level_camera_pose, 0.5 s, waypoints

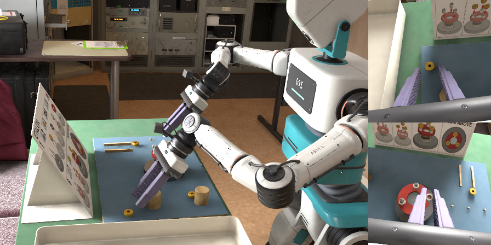R -21 623 1426, -62 78 -14, -21 0 98, 15. L -78 700 1127, -56 80 -19, -32 0 95, 43. Base. Camera 766, 3 38 92, 100 -7 0
R495656606438578486479500598015 L480675532444580481468500595043 B500500500

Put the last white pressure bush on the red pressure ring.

R498659604438578486479500598008 L480675532443580481469500595043
